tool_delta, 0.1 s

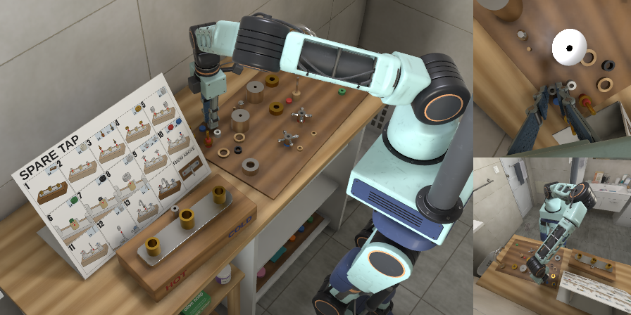R -82 1089 1062, 0 100 0, 51 0 -86, 18. Base. Camera 1126, -1 76 65, 100 1 0

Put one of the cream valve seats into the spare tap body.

R500501463500500499492 B500500500
